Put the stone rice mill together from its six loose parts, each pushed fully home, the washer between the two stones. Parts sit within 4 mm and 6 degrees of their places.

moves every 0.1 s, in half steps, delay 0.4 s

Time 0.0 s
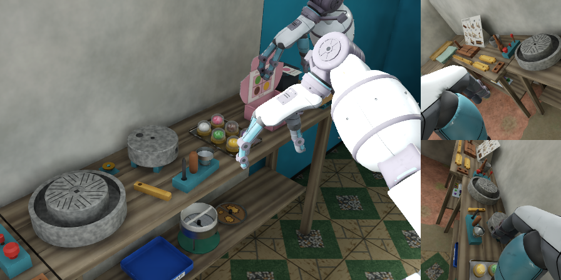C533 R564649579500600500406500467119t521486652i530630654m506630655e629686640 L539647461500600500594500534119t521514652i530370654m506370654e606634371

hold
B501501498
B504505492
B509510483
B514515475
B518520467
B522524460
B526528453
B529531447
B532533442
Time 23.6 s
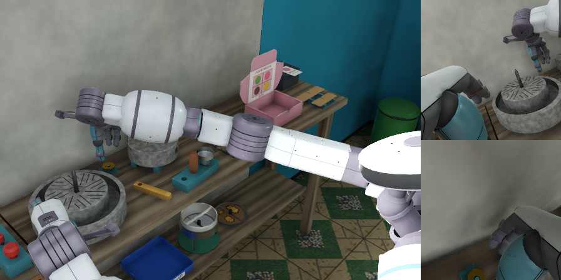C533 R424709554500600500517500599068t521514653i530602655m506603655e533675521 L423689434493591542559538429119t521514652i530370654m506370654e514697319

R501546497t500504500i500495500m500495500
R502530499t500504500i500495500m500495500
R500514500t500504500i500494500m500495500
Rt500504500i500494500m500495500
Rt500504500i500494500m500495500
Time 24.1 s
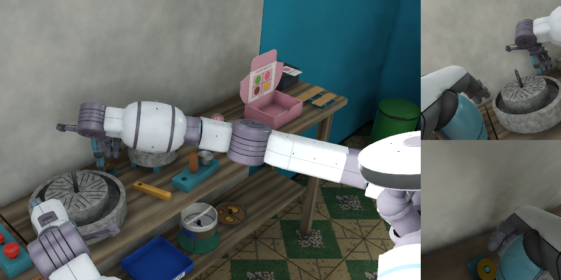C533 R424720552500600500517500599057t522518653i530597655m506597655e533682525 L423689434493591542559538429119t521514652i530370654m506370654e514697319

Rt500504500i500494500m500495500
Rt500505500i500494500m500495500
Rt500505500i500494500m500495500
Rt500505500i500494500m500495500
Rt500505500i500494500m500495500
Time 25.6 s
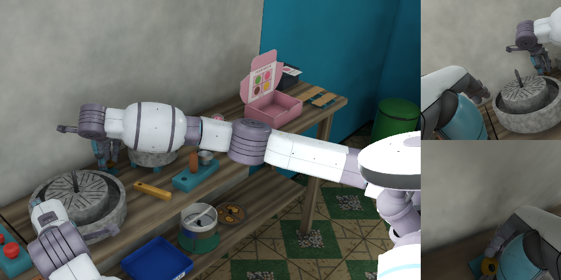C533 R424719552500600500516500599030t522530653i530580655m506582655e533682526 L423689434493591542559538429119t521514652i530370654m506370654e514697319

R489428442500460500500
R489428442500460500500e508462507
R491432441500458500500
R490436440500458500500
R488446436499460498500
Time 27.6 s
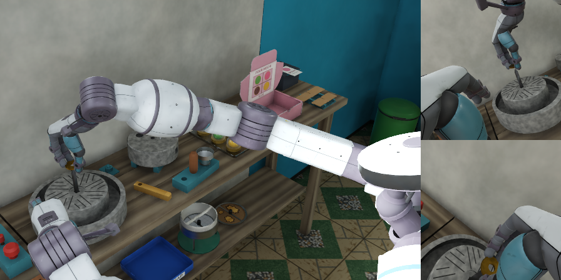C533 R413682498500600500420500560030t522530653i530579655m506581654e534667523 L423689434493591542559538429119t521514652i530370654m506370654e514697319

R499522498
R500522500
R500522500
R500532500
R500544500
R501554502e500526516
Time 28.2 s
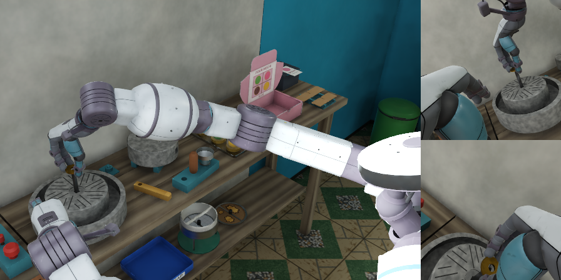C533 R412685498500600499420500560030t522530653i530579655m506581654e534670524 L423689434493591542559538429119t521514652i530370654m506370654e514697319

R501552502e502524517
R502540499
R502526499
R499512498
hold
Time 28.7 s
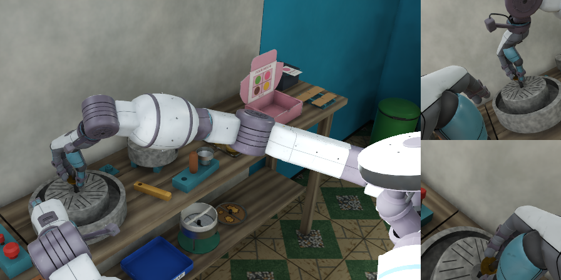C533 R412695498499600499420500560030t522530653i530579655m506581654e534675527 L423689434493591542559538429119t521514652i530370654m506370654e514697319

hold
hold
R500504500t501505499i500497499m500498499
R500502500t500501500i500499500m500499500
R498500501t500499500i500501500m500501500
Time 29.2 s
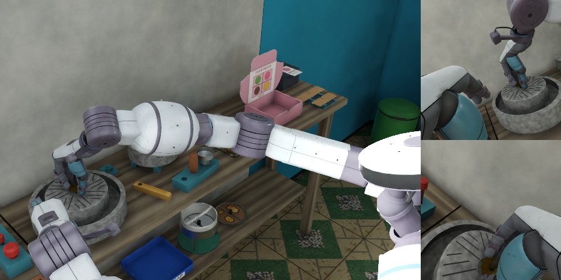C533 R413701497499600499420500560030t522530653i530580655m506582655e535679529 L423689434492591542559538429119t521514652i530370654m506370654e514697319

R498498501t500499500 L502500504
R500484500t500499500i500501500m500501500 L506502519499500498500
R504468503t500499500i500501500m500501500 L516504541499500494500e485494519
R515460519496502502500t500495500i500505500m500505500 L524508569500502491500e480492529
R530466543494502506500t500493500i500510500m500509500 L532508587500502488500e474494539
R548480572490504508500t500491500i500512500m500511500 L538510602500502487500e467496552
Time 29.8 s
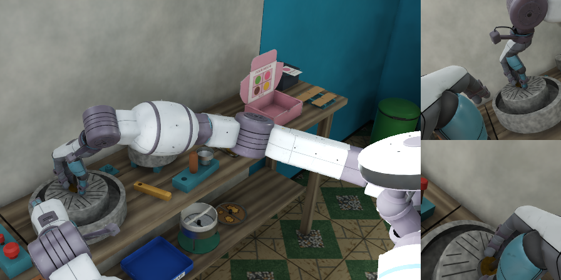C533 R412700498500600499420500560033t522529653i530581655m506583655e535678529 L423689434493591542559538429119t521514652i530370654m506370654e514697319

R560496588487506509500t500490500i500512500m500511500 L540512610499502485500e465496558
R565502594485506510500t500489500i499511500m500511500 L538512611499502485500e463494566
R567504593485506510500t500489500i499511500m500511500 L539512609500502487500e466496567
R567502593485506510500t500489500i500511500m500511500 L538512607500502487500e466494571
R567502593485506510500t500489500i500511500m500511500 L536512608500502487500e468496575
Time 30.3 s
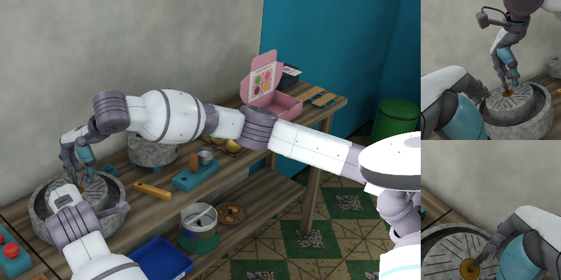C533 R416693503497600497421499561045t522524653i530589655m506590655e539677539 L429691449500591541561533428119t521514652i530370654m506370654e509696328

R566504596487506509500t500489500i500511500m500511500 L529512612499502485500e468498583
R566502596487508509500t500489500i500511500m500511500 L522512616499502485500e468496592
R565506594485506510500t500489500i500511500m500510500 L511512617499502485500e470494600
R564506593485506510500t500490498i500510499m500510499 L501512615500502487500e475494605
R565508594485506510500t500492498i500508498m500510499 L493512616501502486500e479494612
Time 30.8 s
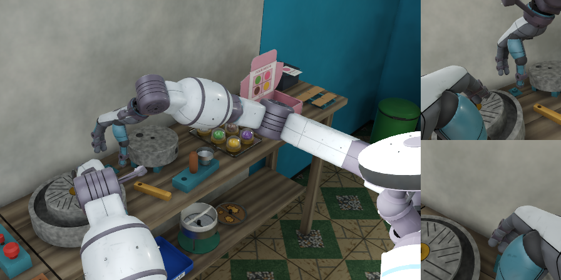C533 R435693528484598485425498566083t521505654i530609655m505609655e557688568 L440694480513591540564523427119t521514652i530370654m506370654e500695345

R567510593485506510500i500506499 L487514614501502486500e484494616
R567516593486506512500 L484514616500502487500e489494622
R564518593486506512500e604528553 L484512616500502487500e497492627
R564520593485508510500e605524545 L484512616500500487500e503490631
R562516589485508510500e603518539 L482512613500500488500e512488630
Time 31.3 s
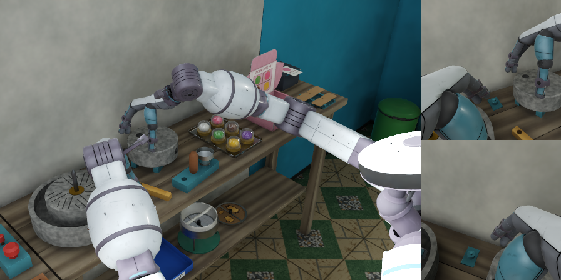C533 R451694552473593475429498571117t521489652i530626654m505626654e580696588 L444697509527588538565513425119t521514652i530370654m506370654e493693372

R557518579489506508500 L486512603500500491500e518484625
R548514567490504508500 L485510590500500491500e524482615
R536508549492502507500 L490506565501500493500
R523506533496502505500 L493504541
R510504515 L493500517
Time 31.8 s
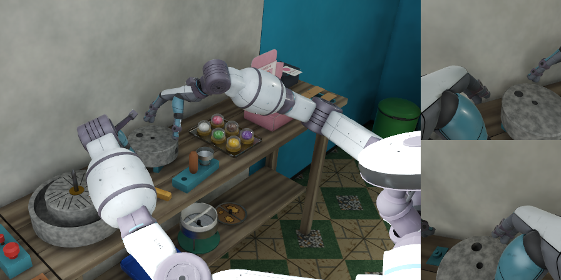C533 R468698576461586467434499575119t521486652i530630653m505630654e606704601 L440700539539584537564504423119t521514652i530370654m506370654e493691406

L496500505
hold
L500502500500500500500
R499500503498500501500
L500500500
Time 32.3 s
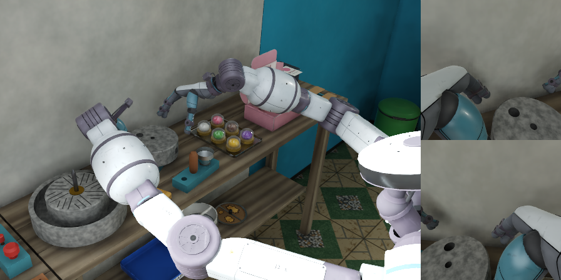C533 R476700587456582463436500577119t521486652i530630653m505630654e620705605 L439702555544582536564500423119t521514652i530370654m506370654e498687427

R500500500
hold
hold
R500500500
hold
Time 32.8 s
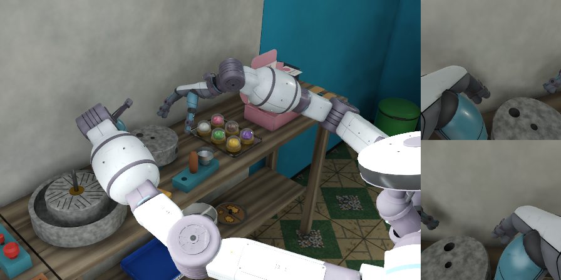C533 R476700587456582463436500577119t521486652i530630653m505630654e620706605 L439702555544582537564500423119t521514652i530370654m506370654e498687427

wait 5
R496516502500498500500 L504514498500496500500
R491532505500494500500 L506532499500494500500
R490550503 L507552501
R491558500500496500500 L506560503499496498500
R492562498 L506562503e498530483
R493556495 L508558507
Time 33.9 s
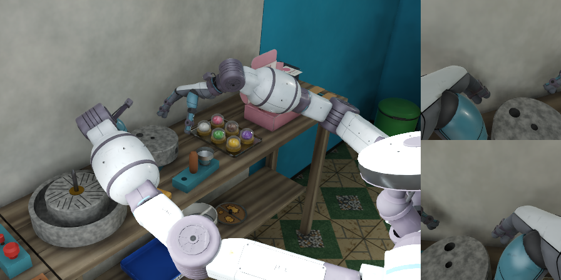C533 R476701587456582463435500576119t521486652i530630653m505630654e620706605 L439703554544582537565500424119t521514652i530370654m506370654e497688426

R490540490 L513542511
R488524486 L514528513
R490512490 L511512508
hold
hold
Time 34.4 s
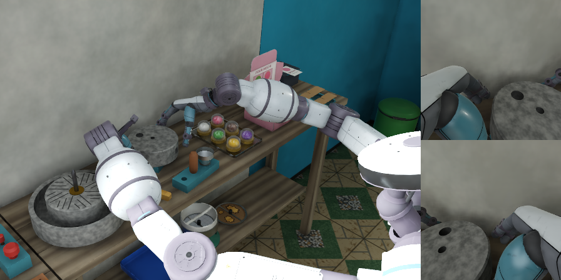C533 R474715587457582461433500574119t521486652i530630653m505630654e622711604 L440717555543582538567499426119t521514652i530370654m506370654e496696421

hold
hold
R494500494t500505501i500496501m500498500e496494500 L506500506i500501500m500501500
R489500488t500510501i500492501m500495500 L511500512t500496501i500504501m500504500
R485500485t500510501i500492501m500492500 L516500516t500493501i500507501m500508500
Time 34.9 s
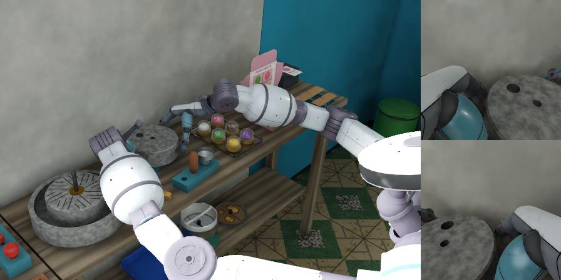C533 R472718585457582462433500574119t521486652i530630653m505630654e621713604 L443721557543582538567499426119t521514652i530370654m506370654e496699421

R483500486t501503501i500498500m500490500 L515500515t501500500i500507501m500510500
R480500484i501499501m500494501 L519500517t503497501i500501500m500501500
R478502480t505505501i502497501m500499500 L523502522t505480505i501510503m500502501
R476502477t508522504i501486503m500497500 L526502522t506462506i502521504m500506501
R475502475t509538504i502475504m500491500 L528502526t507450505i502531505m500512501
R474498473t512550503i503466504m501487500 L528496530m500509500
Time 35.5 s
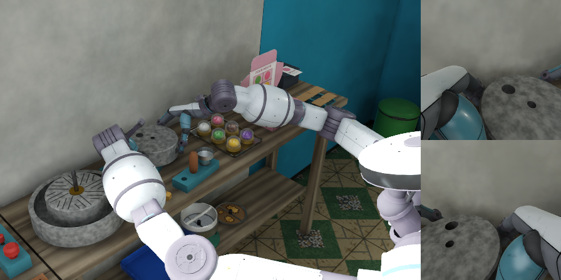C533 R470718583458582461433500574112t518491652i528625654m505623654e618713603 L444721558543582538567499426118t518513651i529374654m506376654e497699422

R474490473m501488500 L531488531
R474478473t515549503 L530476529t512453505
R478466473 L530464527i505531505
R485456472 L534456525
R489450472 L538452523e506480515
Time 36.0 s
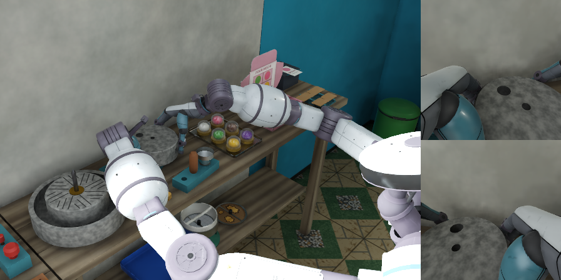C533 R468717582458582462434501575113t505489650i523628653m504617654e615713602 L446720560543582537568498427115t509512651i524372653m505382655e497698423

R491460471 L538462520e504482516
hold
hold
hold
R483470464499490503500 L532472512503506501500
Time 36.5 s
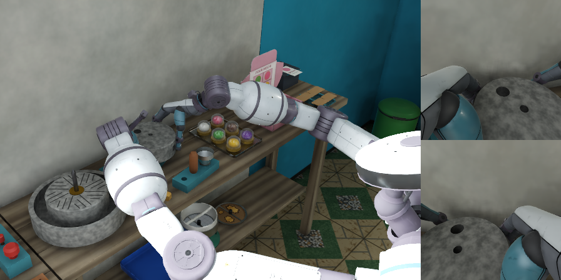C533 R465713582458583463436501577110t500493649i523628652m503618655e612711602 L445715561541582539570499428114t503510650i523370653m503380655e496695423

R477458453499486503500 L528460501503502501500
R468448442500480504500e454484486 L520450487504498498500
R462444434500476504500e445484482 L514446476504494498500
R454436425499472503500e432480476 L511438466502490499500
R449426419497470504500e423474471 L507430458502486499500
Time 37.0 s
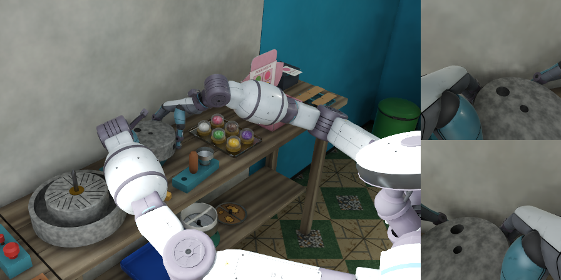C533 R465712582458583463436501577110t500493649i523628652m503618655e611711602 L445715561541582539570499429114t503509650i523370652m503379655e496694421

R447418411497468504500 L504422452502484499500
R447418408499466503500 L503422451502484499500
R447418406499466503500 L501422452502484499500e497458454
R447418406499466503500 L499422453502484499500e499456457
R447418403499466503500 L499422453502482499500e501458461
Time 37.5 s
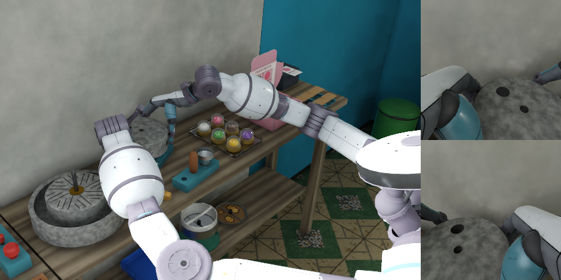C533 R457702572464583458425501566109t499493649i522628652m503618655e600706598 L440705549535582545580499440114t502509650i523370653m503379655e493689408

R446420402499464503500 L496424452502482499500e503460464
R446426397497464504500 L496430450502480499500
R444434394497462504500 L492438447502480499500
R441446388499460503500 L490450444502478499500
R440456382499460503500 L486462441502476499500e506476460
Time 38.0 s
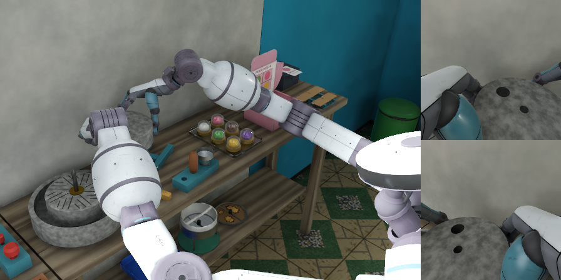C533 R445687557475584451413502548109t500494649i522628652m503619655e581699589 L432690531525582552591498458114t502510650i523370653m503380655e492680392

R441468380499460503500 L484474441502474499500e508478457
R443474379497458504500 L482480442502474499500
R446476381497460504500 L481484444502476499500
R451480385499462503500 L484488450502478499500t520455506
R460478397499466503500 L486488462500482500500e506490481
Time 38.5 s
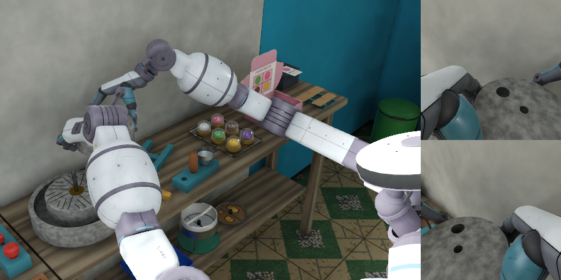C533 R431677539489584446403504525108t500495650i522629652m503619654e561689572 L424679511512581557598497482114t501509649i523371653m503380655e493674377

R470476407499470503500 L490486474500484500500e504488491
R482474421497474504500 L495484487501490502500e503490496
R490474432497478504500 L501482497501494502500
L506484511
R508476457
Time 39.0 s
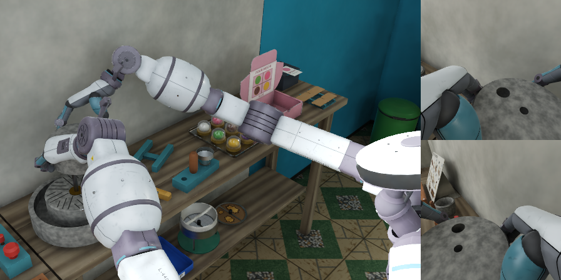C533 R417677521503583445400505501108t501496650i522630652m503620654e543679548 L416679493500581559600496506114t499509649i523371653m503379655e496673364

hold
hold
R513480457498488501500 L511486521501504497500
R514486451497488499500 L511490517
R514490451 L511496517501504497500
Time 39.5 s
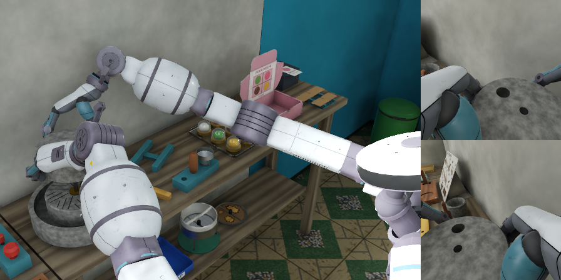C533 R411678513509583446400505491107t501497650i522630652m503620654e538672535 L412680485494581558599496515113t498509649i524371653m504379655e497672361

R514494454496490500500 L512500518501504497500
R514496458 L511502524
R515496460 L512504526
R513496461 L510504526
R513494461496488502500 L510502526
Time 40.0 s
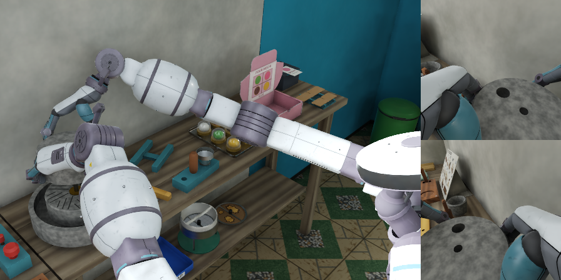C533 R411679512510583446401506491107t501497650i522630652m503620654e537673534 L413681483495581558599495516113t497509649i524371653m504379655e497673360

R513488461 L510496526
hold
L512482526
hold
R513476461 L510484526
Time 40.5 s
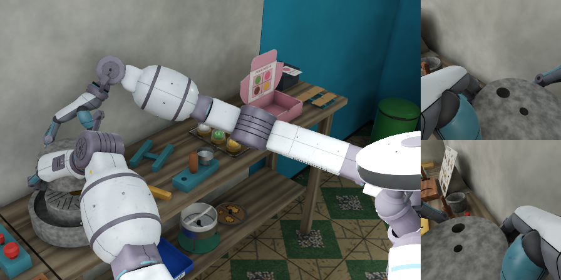C533 R411684512511583445401507491107t501497650i522630652m503620654e538677537 L413686483496581558599494516113t497509649i524371653m504379655e497675359

R513492461 L510500526
R513508461e498514501 L510516526
R513524461 L510530526
R511526462 L508534527e495516512
R512522459 L508530527e498512508
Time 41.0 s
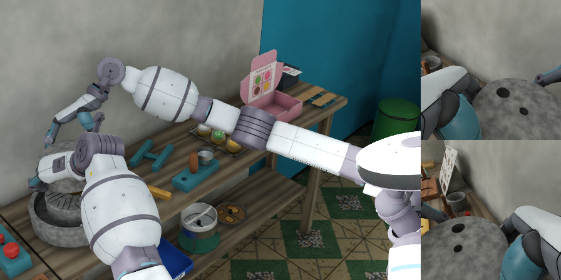C533 R411685512511583445401507491107t501497650i522630652m503620654e538678537 L413687483496581558599494516113t497509649i524371653m504379655e497676359

R512514459 L509522525
R515506460 L512512526
R515502460 L510508526
R513500461 L508506527
R510502460 L508510527t522457506
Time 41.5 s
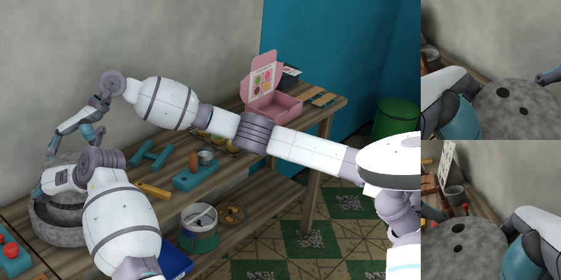C533 R411695512511583445401507491107t501497650i521630652m503620654e539686541 L413697483496582558599494516113t497509649i524371653m504379655e497680357

R510504460 L506512528t522463507i505528505m502508500
Lt522468507i504525505m501506500
Lt522473508i504522505m501505501
Lt522478507i504518504m501503500
R507504462t514530503i504473505m502489500 L506510528t516486506i503512503m501501500
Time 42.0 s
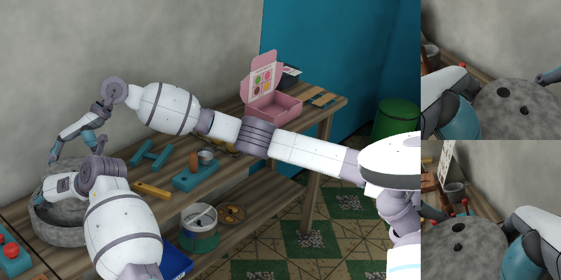C533 R412699512510583445401506491107t501497650i522631651m503620654e540689542 L413701483495581558599494516113t498508649i525370653m505379655e497683356

R503504476496490502500t505510503i502491503m501496501 L506510515501504502500t505495502i501504501m500501500
R499506494496490505500t500499500i500500501m500500501 L506508499500504504500t499500500i500500501m500500501
R494506515494492506500i501500500m500501500 L506508481498502505500e506502478
R490504533495494507500t500499500i501500500 L504504466498502505500t498501499i500501501m500499500e512498464
R489486542497498506500i500501499m500501499 L501480461498500505500
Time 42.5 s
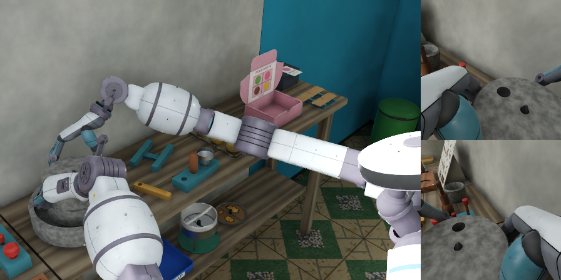C533 R412699512510583445401506491108t502498651i521631651m503621654e539689542 L413702483496581558599494515115t500509649i525370652m505378654e497683356

R493464538t509494501i504501500m502506500 L501456465t509504501i502499500m500493500
R500438521t514491501i506500501m502508500 L505434477500500500500t515504503i503500501m501493500
R506424506504500498500t515492501i506498502m502506501 L508426482502500495500t517503503i504501501e504468498
R510428492503500494500t510496500i504498502 L513434486502502492500t512501502e504470498
R511444487504500491500t506499500m501501500 L513450486502500492500t507500501e504478495
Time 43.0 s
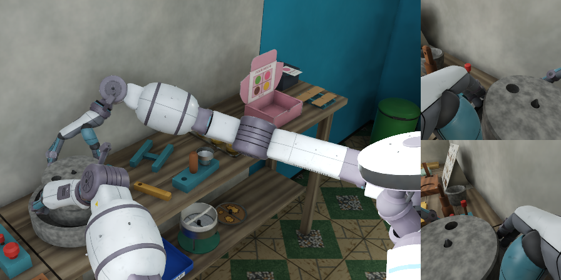C533 R410700517509582443401502487111t502496651i522632651m503622654e538687540 L414702477493582557599499514117t499510649i525369653m505377655e499683350

R507472492t503499500i501498501 L507476492502500495500t504500501e502488499
Rt502499500
Li500501500
Lt501500500
R502498499t500507502i500498501m500498500 L501498497
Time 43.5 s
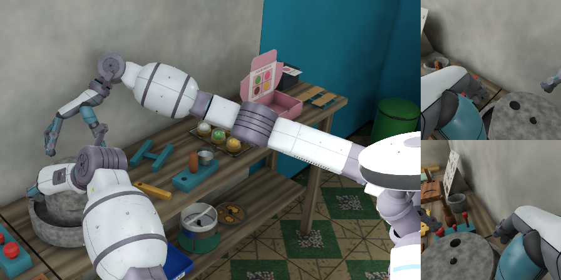C533 R412684518512582444401505486119t519487652i529631653m505630655e536670531 L416686472496581558599495514119t519514651i529369653m506370655e500677348

R514490501504494503500t500511502i500495501m500495500 L501498490499506503500
R529484507505486504500t500513501i500492501m500492500 L502500483498512508500
R548476513507478508500t500512500i500491500m500490500 L504502475495518512500
R565474515508472511500t500510500i501490500m500489500 L507502467494522515500
R579478519511466512500t500510500i501490500m500489500e537538580 L508504461493528517500
